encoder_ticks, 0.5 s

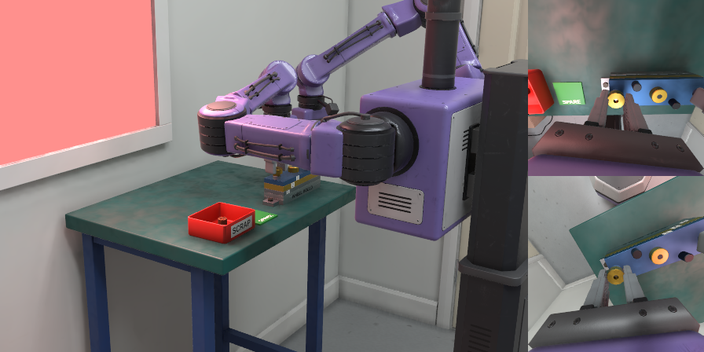R joints 149 28 25 112 -26 -66 66, 468 -207 89, 0 0 -100, 17 99 0, 28. L joints 90 10 98 87 -49 -121 -70, 462 -51 90, 0 0 -100, -16 -99 0, 29. Torso joints 637. Base. Camera -454 1236 538, 57 -77 -29, -80 -60 1
3746,2371,2334,3317,1747,1292,2804,28,3069,2158,3159,3040,1487,675,1247,29,637,0,0,2048

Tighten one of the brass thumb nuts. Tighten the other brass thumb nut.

3746,2370,2333,3317,1748,1293,2808,60,3066,2158,3160,3039,1484,675,1234,60,637,0,0,2048
